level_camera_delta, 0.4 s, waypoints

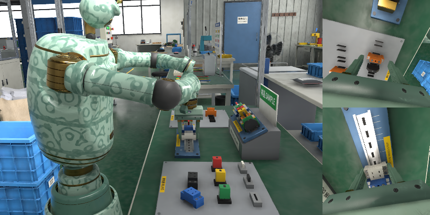R 100 404 1064, 0 100 0, -100 0 8, 57. L 114 359 1309, 0 100 1, -100 0 8, 70. Base. Camera 427, -1 26 97, 100 3 0

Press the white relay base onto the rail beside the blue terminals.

R500506499500500500515 L501501500499500500500 B500501500
